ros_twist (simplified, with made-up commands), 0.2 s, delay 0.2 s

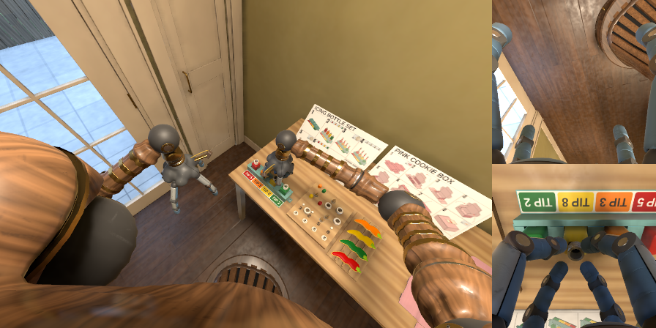R 604 7 114, 1 0 -100, 97 26 1, 33, tips 0 -27 179, 26 0 179, 0 26 179, -26 0 178. L 365 341 268, -1 0 -100, 0 -100 0, 195, tips 0 110 179, 110 0 179, 0 -110 179, -110 0 179. Base. Camera 104 23 934, 53 16 -83, 29 -96 0

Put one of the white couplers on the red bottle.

right_twist: {linear: {x: -0.125, y: -0.145, z: 0.025}, angular: {x: 0.00, y: -0.02, z: -0.25}}
right_gripper: {position: 0.033}
right_thumb: {thumb_x: 0.000, thumb_y: 0.000, thumb_z: 0.000}
right_index: {index_x: 0.000, index_y: 0.000, index_z: 0.000}
right_middle: {middle_x: 0.000, middle_y: 0.000, middle_z: 0.000}
right_ring: {ring_x: 0.000, ring_y: 0.000, ring_z: 0.000}
left_twist: {linear: {x: 0.000, y: 0.000, z: 0.000}, angular: {x: 0.00, y: 0.00, z: 0.00}}
left_gripper: {position: 0.195}
left_thumb: {thumb_x: 0.000, thumb_y: 0.000, thumb_z: 0.000}
left_index: {index_x: 0.000, index_y: 0.000, index_z: 0.000}
left_middle: {middle_x: 0.000, middle_y: 0.000, middle_z: 0.000}
left_ring: {ring_x: 0.000, ring_y: 0.000, ring_z: 0.000}
cmd_vel: {linear: {x: 0.000, y: 0.000}, angular: {z: 0.00}}
